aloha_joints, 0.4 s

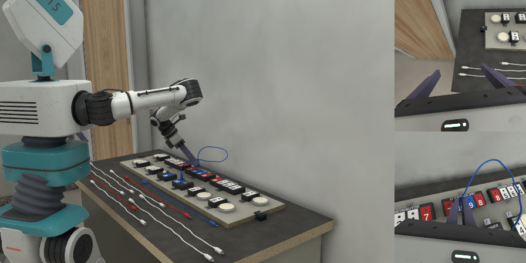R joints 100 46 -122 104 59 -83 123, 522 -376 76, 29 -52 -81, -85 -52 3, 11. L joints 107 66 -116 114 74 -46 33, 541 258 143, 53 -23 -82, -39 -92 0, 128. Torso joints 360. Base. Camera -961 -937 554, 92 34 -21, 34 -94 -3
[1.876, 1.147, -2.032, 1.994, 1.294, -0.810, 0.568, 1.00, 1.750, 0.807, -2.134, 1.808, 1.026, -1.452, 2.138, 0.08, 0.360, 0.000, 0.000, 0.000]

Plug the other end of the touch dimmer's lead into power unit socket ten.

[1.876, 1.146, -2.032, 1.994, 1.294, -0.810, 0.568, 1.00, 1.742, 0.804, -2.135, 1.800, 1.022, -1.446, 2.139, 0.00, 0.360, 0.000, 0.000, 0.000]
